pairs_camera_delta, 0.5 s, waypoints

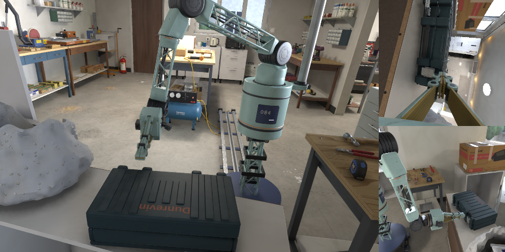R -169 99 845, -5 54 -84, 5 -84 -55, 0. Camera 1396, 6 -92 -39

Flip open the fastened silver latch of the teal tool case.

position x=-9 y=+38 z=-32 rotation rx=+0.0 ry=+0.0 rz=+0.1 grip=+1
